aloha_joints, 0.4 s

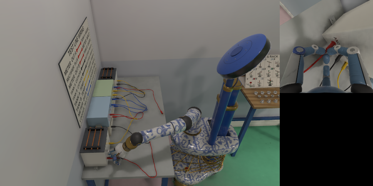R joints -67 56 -64 56 30 55 89, 656 375 37, 63 -4 -77, 33 -89 32, 7, tips 0 -12 132, 10 6 132, -10 6 132. Torso joints 289. Base. Camera 458 1097 1134, 1 -78 -63, -100 1 -3
[-1.177, 0.978, -1.116, 0.977, 0.530, 0.960, 1.550, 0.05, 0.000, -0.012, 0.132, 0.010, 0.006, 0.132, -0.010, 0.006, 0.132, 0.289, 0.000, 0.000, 0.000]

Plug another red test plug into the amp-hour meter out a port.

[-1.378, 0.888, -1.235, 1.139, 0.446, 1.030, 1.682, 0.16, 0.000, -0.020, 0.132, 0.017, 0.010, 0.133, -0.017, 0.009, 0.133, 0.289, 0.000, 0.000, 0.000]
